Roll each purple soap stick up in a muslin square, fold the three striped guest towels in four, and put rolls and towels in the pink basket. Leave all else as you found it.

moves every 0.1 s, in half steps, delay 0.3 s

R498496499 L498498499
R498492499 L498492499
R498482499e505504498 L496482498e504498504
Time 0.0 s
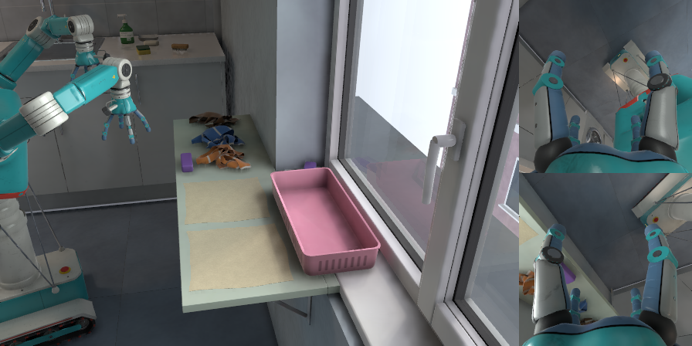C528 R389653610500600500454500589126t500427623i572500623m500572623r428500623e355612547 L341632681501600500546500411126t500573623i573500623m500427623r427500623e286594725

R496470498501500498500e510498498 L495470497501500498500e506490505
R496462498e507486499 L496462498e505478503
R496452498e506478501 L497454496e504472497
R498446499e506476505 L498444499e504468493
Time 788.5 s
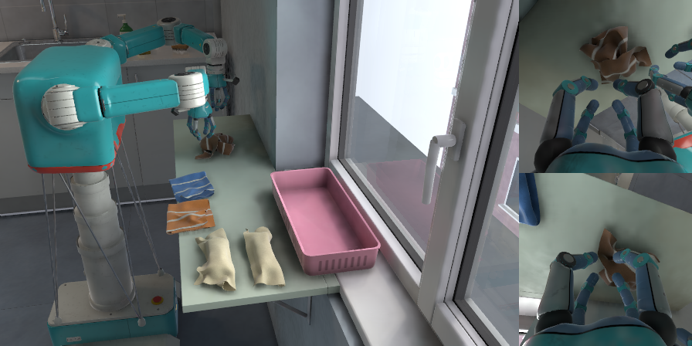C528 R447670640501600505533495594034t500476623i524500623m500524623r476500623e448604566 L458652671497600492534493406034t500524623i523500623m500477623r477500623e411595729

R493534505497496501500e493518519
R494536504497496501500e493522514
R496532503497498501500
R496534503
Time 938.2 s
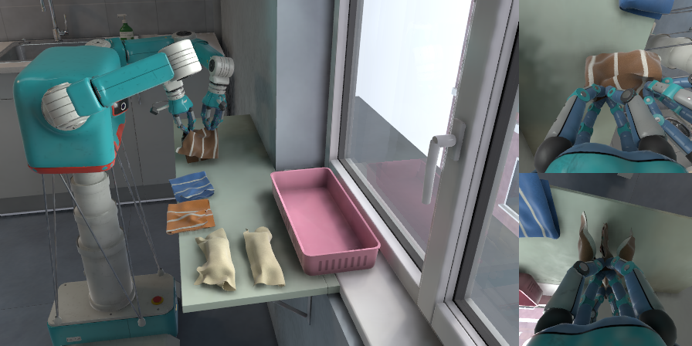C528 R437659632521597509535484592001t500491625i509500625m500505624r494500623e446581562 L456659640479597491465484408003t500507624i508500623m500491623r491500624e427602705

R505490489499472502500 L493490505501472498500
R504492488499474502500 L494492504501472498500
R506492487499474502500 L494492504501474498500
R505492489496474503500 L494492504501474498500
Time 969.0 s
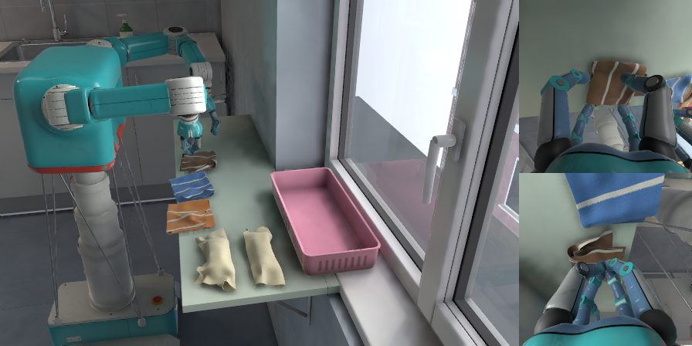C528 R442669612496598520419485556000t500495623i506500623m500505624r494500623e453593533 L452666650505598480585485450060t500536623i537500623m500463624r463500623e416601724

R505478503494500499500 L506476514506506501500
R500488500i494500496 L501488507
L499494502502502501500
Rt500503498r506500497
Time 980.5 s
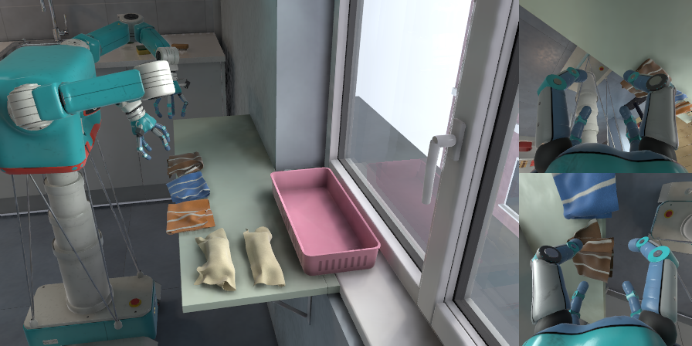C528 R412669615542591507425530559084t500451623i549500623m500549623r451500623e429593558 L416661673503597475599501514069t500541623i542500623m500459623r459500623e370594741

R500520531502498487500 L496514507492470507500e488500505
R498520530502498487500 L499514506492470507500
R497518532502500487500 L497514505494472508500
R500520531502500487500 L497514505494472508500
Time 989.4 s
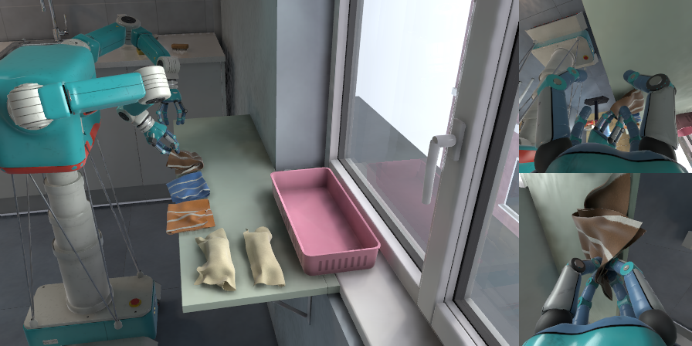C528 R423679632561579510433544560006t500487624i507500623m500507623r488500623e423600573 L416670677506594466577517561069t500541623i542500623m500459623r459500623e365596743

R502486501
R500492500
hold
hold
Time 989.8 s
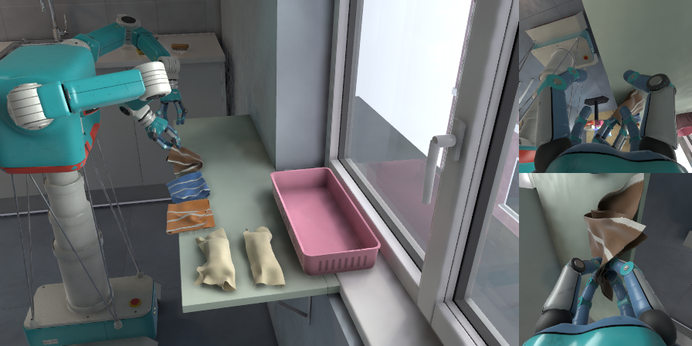C528 R424675632561579510433544560006t500487624i507500623m500507623r488500623e423598572 L416670677506594466577517561069t500541623i542500623m500459623r459500623e365596743

hold
R504490500
R511480501
R517470502
R523464503
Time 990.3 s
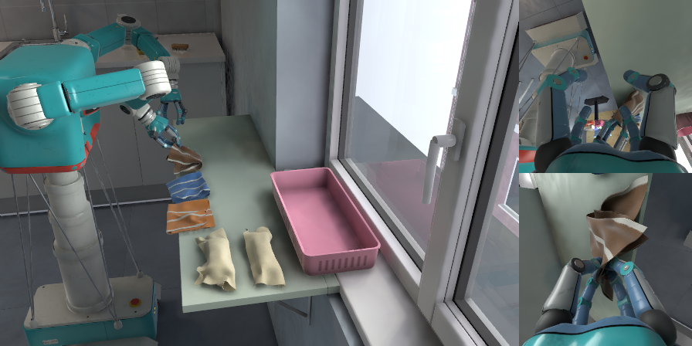C528 R424675632561579510433544560006t500487624i507500623m500507623r488500623e423597571 L416670677506594466577517561069t500541623i542500623m500459623r459500623e365596743

R525462504
R526462502
R524462501
R524462501
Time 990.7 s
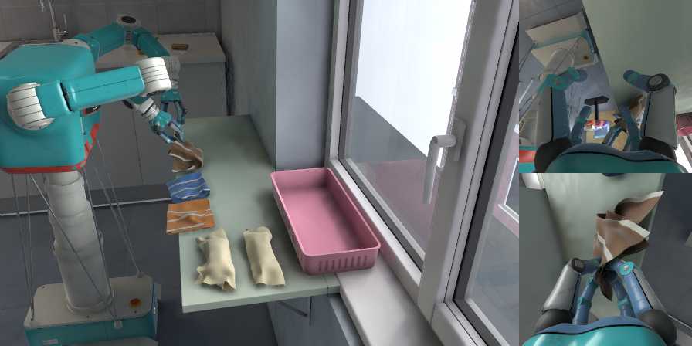C528 R429668633561579510433544560006t500487624i507500623m500507623r488500623e424593569 L416670677506594466577517561069t500541623i542500623m500459623r459500623e365596743

R524464501e501472485
R525462499
R526462493499500502500
R526460488501500503500
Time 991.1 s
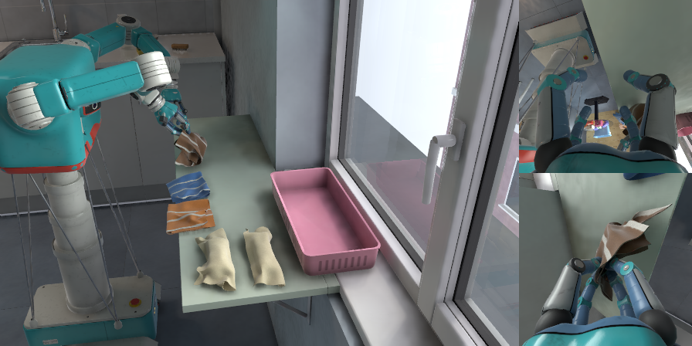C528 R435661633561579510433544560006t500487624i507500623m500507623r488500623e425587565 L416670677506594466577517561069t500541623i542500623m500459623r459500623e365596743

R526462484501500503500
R526462479500500504500
R526462475499500506500
R526462470
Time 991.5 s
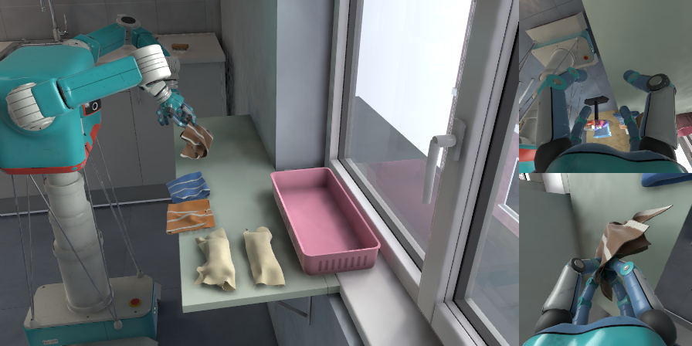C528 R441653631560579511433543560006t500487624i507500623m500507623r488500623e426583560 L416670677506594466577517561069t500541623i542500623m500459623r459500623e365597744

R528462471498500504500
R528462471497500505500
R528466467499500506500
R530470462500500504500
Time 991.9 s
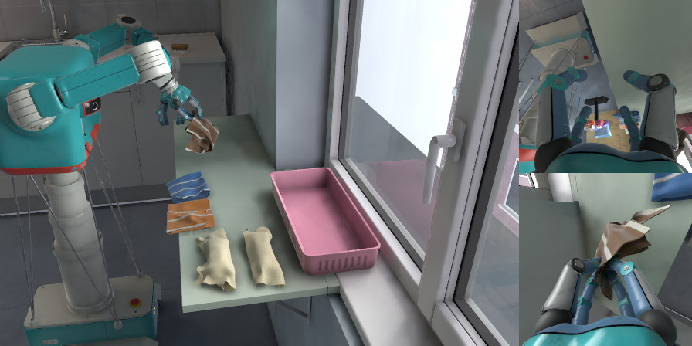C528 R447645626557582510431541560006t500487624i507500623m500507623r488500623e427578551 L416670677506594466577517561069t500541623i542500623m500459623r459500623e365597743

R532478458
R533484456
R533490452
R535492448499502502500e500496451
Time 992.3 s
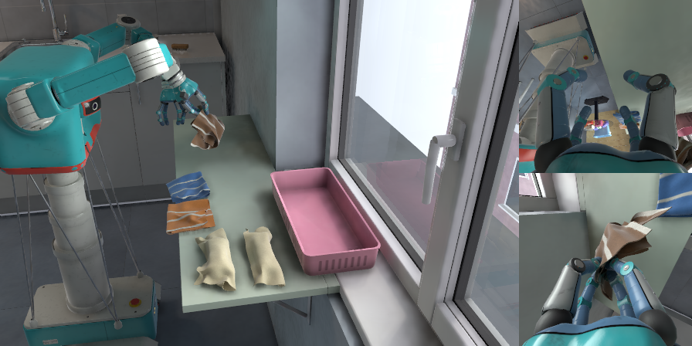C528 R454638618554584510430539560006t500488624i507500623m500507623r488500623e428576541 L416670676506594466577517561069t500541623i542500623m500459623r459500623e365597743

R536494446e497494452
R538494447500500500500
R536496446
R536496446
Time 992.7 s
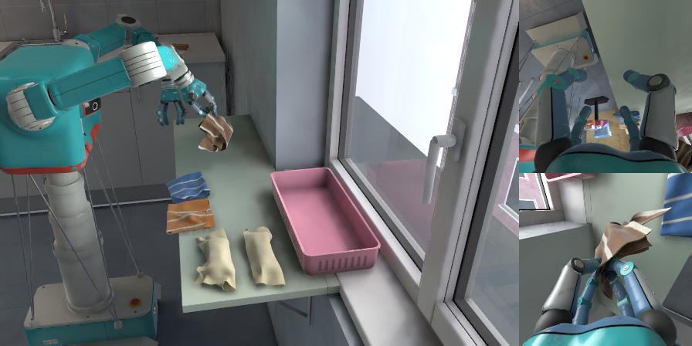C528 R462636607553584509430538560006t500488624i507500623m500507623r488500623e427575530 L416670676506594466577517561069t500541623i542500623m500459623r459500623e365596743

R536494446
R536494446
R536496446
R538496447
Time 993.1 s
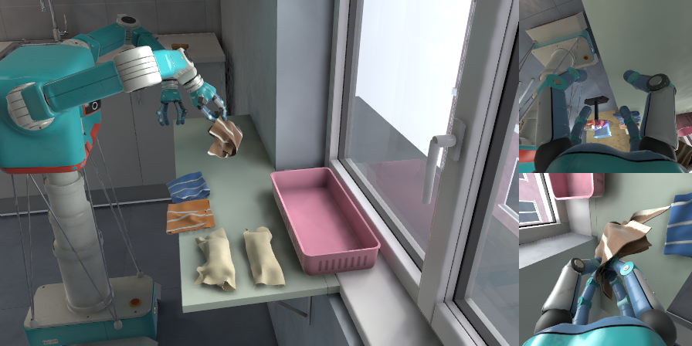C528 R471636595553584509429538560006t500488624i507500623m500507623r488500623e426576519 L416670676505594466577517561069t500541623i542500623m500459623r459500623e365596743

R537494449
R535494448
R535494448e487500467
R536494446
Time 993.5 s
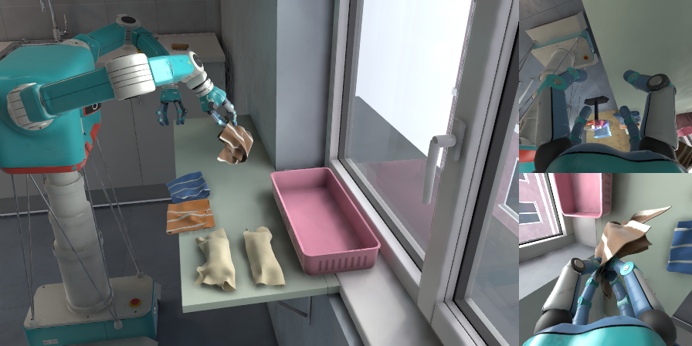C528 R479636583553584509429538560006t500488624i507500623m500507623r488500623e424578511 L416670677506594466577517561069t500541623i542500623m500459623r459500623e365596743

R536494446
R535496448
R527494460
R517494475
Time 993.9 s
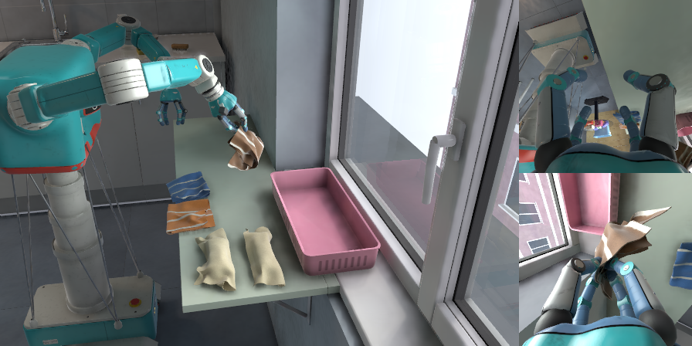C528 R487635571554584509430539560006t500488624i507500623m500507623r488500623e422579504 L416670677506594466577517561069t500541623i542500623m500459623r459500623e365596743

R509496487
hold
hold
hold
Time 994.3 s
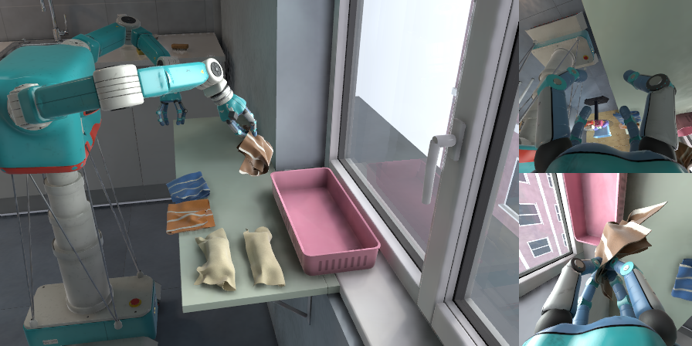C528 R493635563554584509430539560006t500488624i507500623m500507623r488500623e421580501 L416670677506594466577517561069t500541623i542500623m500459623r459500623e365596743

hold
hold
R497496501
hold
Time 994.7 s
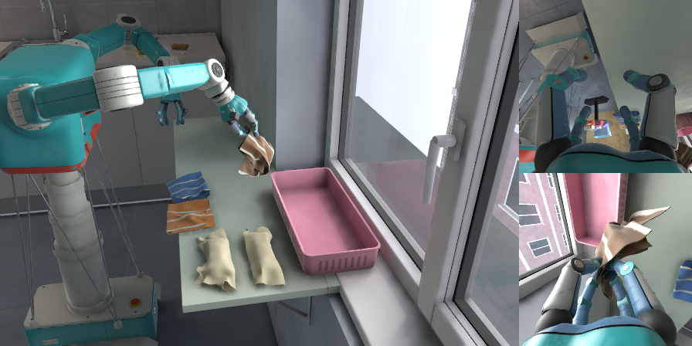C528 R493635563554584509430539560006t500488624i507500623m500507623r488500623e421580501 L416670677506594466577517561069t500541623i542500623m500459623r459500623e365596743

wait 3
B509500500
B524500500
R506502501 B537500500
B545500499
R500498500502500501500 B546500499
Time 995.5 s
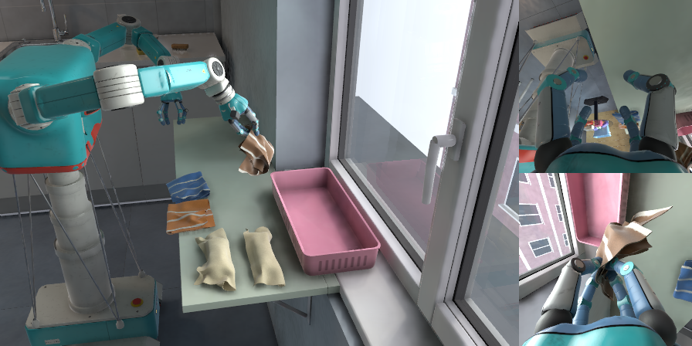C528 R497634564554584509430539560006t500488624i507500623m500507623r488500623e426580502 L420669677506594467577517561069t500541623i542500623m500459623r459500623e370596744

B540500499
B528500499
B514500499
hold
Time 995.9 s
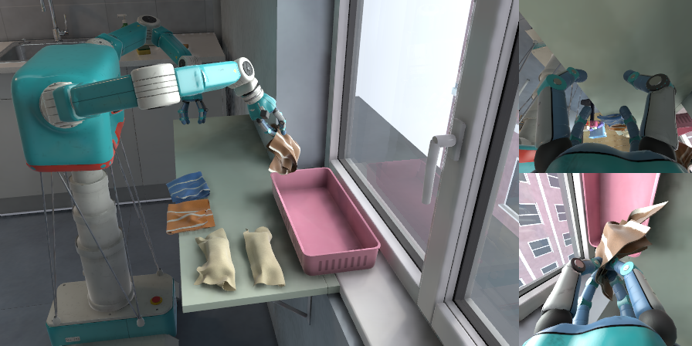C528 R517635567553584509430538560006t500488624i507500623m500507623r488500623e445580504 L440670680505594466577517561069t500541623i542500623m500459623r459500623e389596747

hold
hold
hold
hold
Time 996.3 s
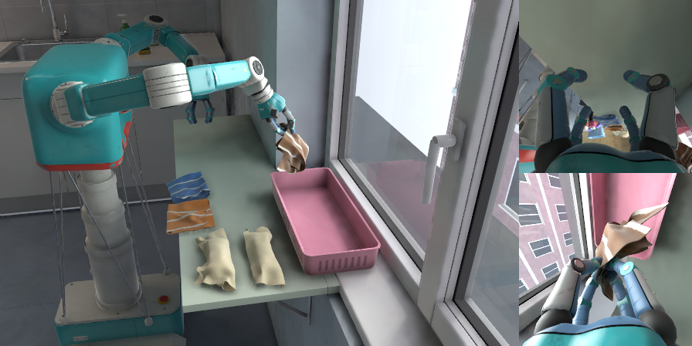C528 R520634567554584509430538560006t500488624i507500623m500507623r488500623e448580504 L443670680506594466577517561069t500541623i542500623m500459623r459500623e392596747

hold
hold
hold
hold
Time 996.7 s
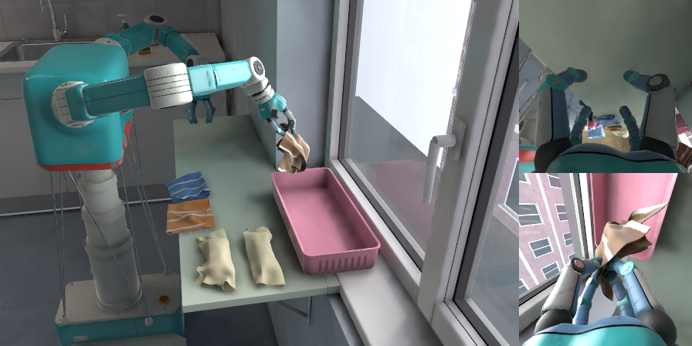C528 R520635567553584509430538560006t500488624i507500623m500507623r488500623e448580505 L443670680506594466577517561069t500541623i542500623m500459623r459500623e392596747

hold
hold
R500498500
R506504496500498500500
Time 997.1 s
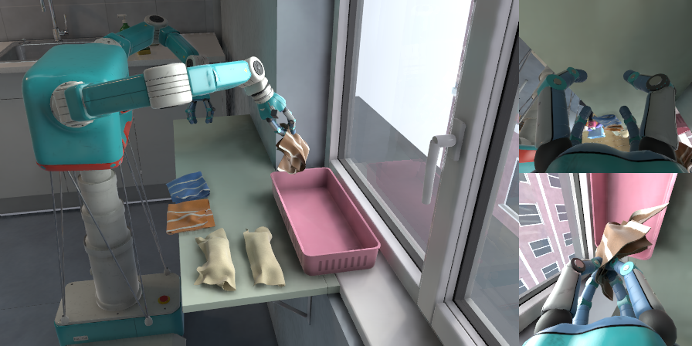C528 R520635567553584509430538560006t500488624i507500623m500507623r488500623e448580505 L443670680505594466577517561069t500541623i542500623m500459623r459500623e392596747

R513510493
R521518490500496500500
R529524487500494500500
R531526487500494500500
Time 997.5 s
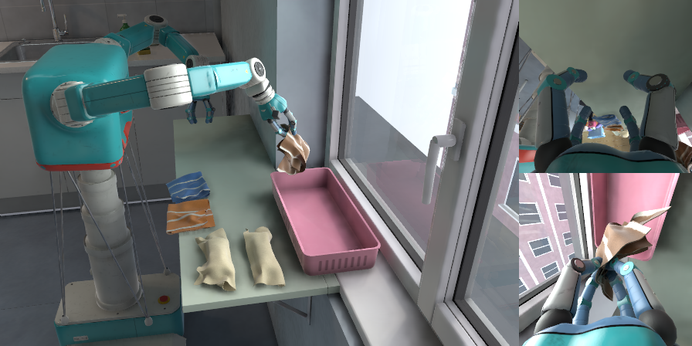C528 R522636566553584510429538559006t500488624i507500623m500507623r488500623e448581505 L443670680505594466577517561069t500541623i542500623m500459623r459500623e392596747

R531524487501494498500
R528524489501494498500
R525526490500494500500
R521530490
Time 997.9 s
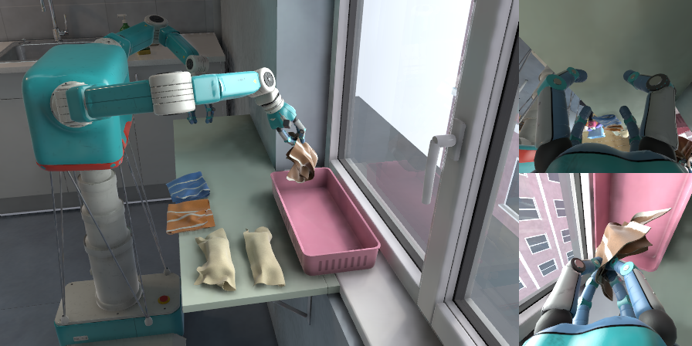C528 R529642564553584512426538556006t500488624i507500623m500507623r488500623e450586506 L443670680505594466577517561069t500541623i542500623m500459623r459500623e392596747

R517534493498498499500
R513534496499498497500
R510538498
R507540499
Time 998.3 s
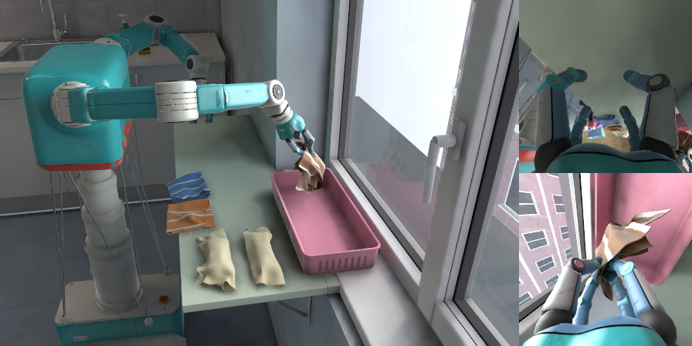C528 R534650562552584513425538554006t500487624i507500623m500507623r488500623e452591507 L443670680505594466577517561069t500541623i542500623m500459623r459500623e392596747

R505538498
R504528500e506512510
R502520501
R500506500
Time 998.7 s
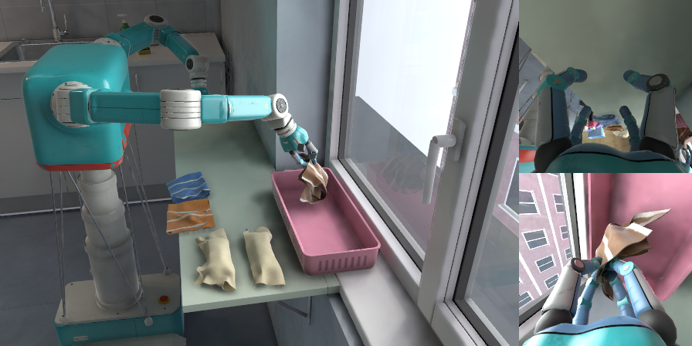C528 R536659561553584514425539553006t500487624i507500623m500507623r488500623e453597509 L443670680505594466577517561069t500541623i542500623m500459623r459500623e392596747

hold
R498496499
hold
hold
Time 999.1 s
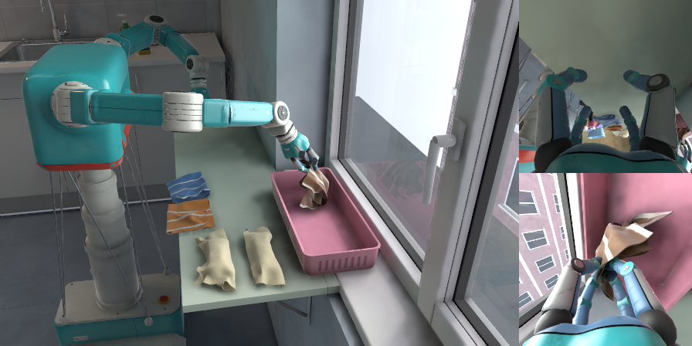C528 R537662561553584514425539553006t500487624i507500623m500507623r488500623e454598510 L443670680505594466577517561069t500541623i542500623m500459623r459500623e392596747

hold
R500496500
hold
R500496500
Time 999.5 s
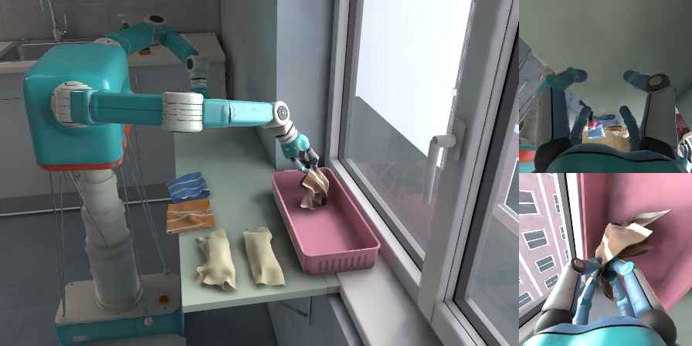C528 R537662561553584514425539553006t500487624i507500623m500507623r488500623e454598510 L443670680505594466577517561069t500541623i542500623m500459623r459500623e392596747

hold
hold
hold
hold
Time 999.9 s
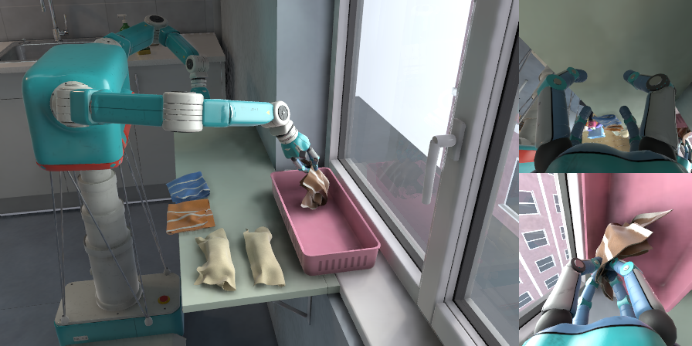C528 R537662561553584514425539553006t500487624i507500623m500507623r488500623e454598510 L443670680505594466577517561069t500541623i542500623m500459623r459500623e392596747

hold
R500502500
R500508500
R502514501
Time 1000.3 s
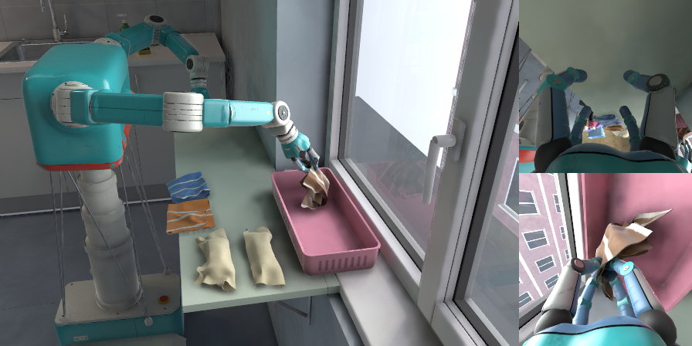C528 R537662561553584514425539553006t500487624i507500623m500507623r488500623e454598510 L443670680505594466577517561069t500541623i542500623m500459623r459500623e392596747

R503516499
R502518501
R500518500
R498518499501500503500
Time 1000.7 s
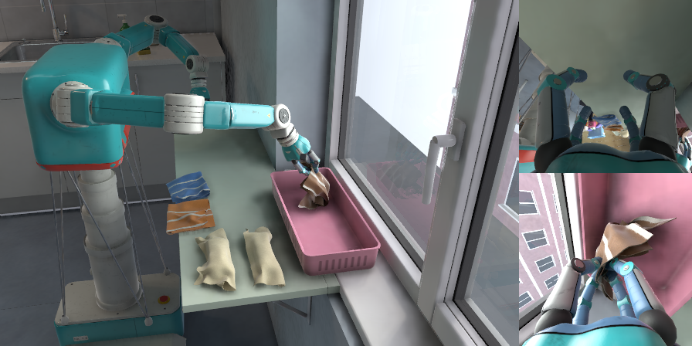C528 R538665561553584514425539553006t500487624i507500623m500507623r488500623e454600511 L443670680505594466577517561069t500541623i542500623m500459623r459500623e392596747

R496518498499500506500
R494518499497502505500
R491516500499502506500
R492516498498502508500
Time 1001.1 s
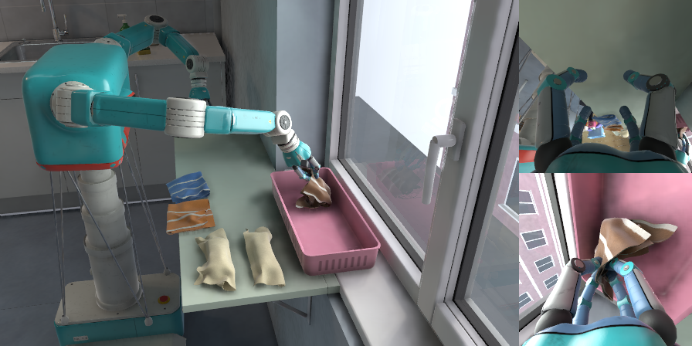C528 R538669561552584514424537553006t500487624i507500623m500507623r488500623e455602512 L443670680505594466577517561069t500541623i542500623m500459623r459500623e392596747

R492516498498500508500
R489516499498500508500
R487514498496502507500
R487514498497502510500
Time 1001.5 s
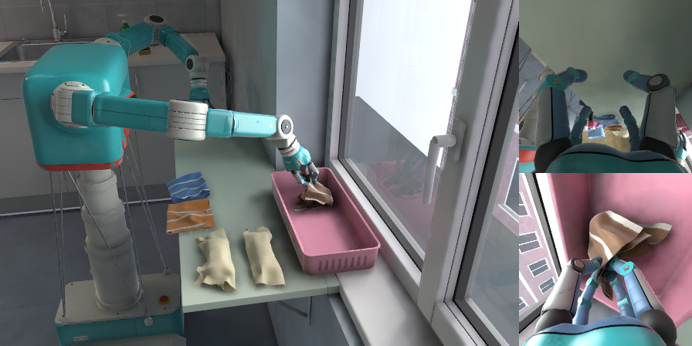C528 R536675561546588512423533554006t500488624i507500623m500507623r488500623e456605514 L443670680505594466577517561069t500541623i542500623m500459623r459500623e392596747

R487516498497502510500
R486516497497500510500
R486514497496500512500
R486512497499502511500
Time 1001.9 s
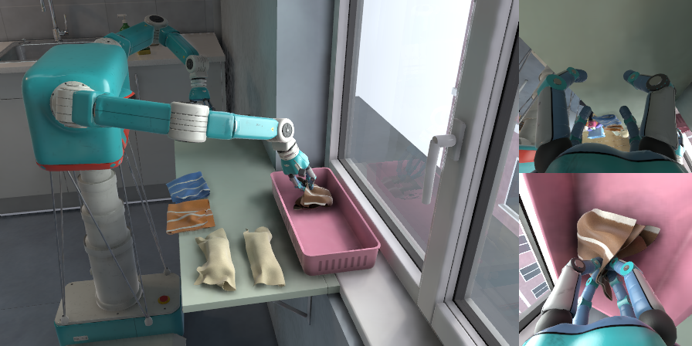C528 R534679561540591510421529554006t500488624i507500623m500507623r488500623e456607516 L443670680505594466577517561069t500541623i542500623m500459623r459500623e392596747

R486512497499502511500
R487508498498500508500
R492504498497500505500
R494502499
